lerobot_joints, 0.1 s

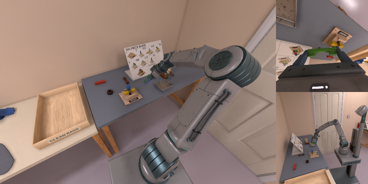R joints 80 34 60 105 5 44 -72, 541 -195 152, 42 39 -82, -66 75 1, 95. Torso joints 462. Base. Camera -2 119 635, 65 -27 -71, -39 -92 0
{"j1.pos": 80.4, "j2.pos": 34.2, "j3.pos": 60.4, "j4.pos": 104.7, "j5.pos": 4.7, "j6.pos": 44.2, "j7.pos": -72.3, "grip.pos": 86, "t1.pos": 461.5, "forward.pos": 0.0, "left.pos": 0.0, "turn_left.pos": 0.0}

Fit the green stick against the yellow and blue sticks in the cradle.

{"j1.pos": 67.9, "j2.pos": 23.3, "j3.pos": 49.3, "j4.pos": 106.8, "j5.pos": 1.4, "j6.pos": 41.4, "j7.pos": -50.0, "grip.pos": 77, "t1.pos": 461.4, "forward.pos": -0.1, "left.pos": 0.0, "turn_left.pos": 0.0}
